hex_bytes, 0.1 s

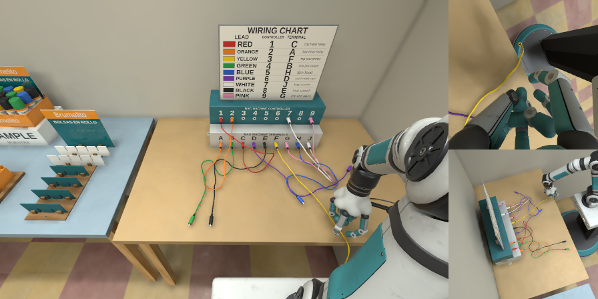R 376 649 301, -4 97 -26, -98 -9 -16, 28, tips 0 25 106, 27 -9 146, 17 23 147, 4 -11 124, 23 9 79. Base. Head 0 45. Camera 1557, 0 71 71, 100 0 0

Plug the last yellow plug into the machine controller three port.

8297F383085C8116C6C77800800800800800800800800800800800800800800800800800800800800
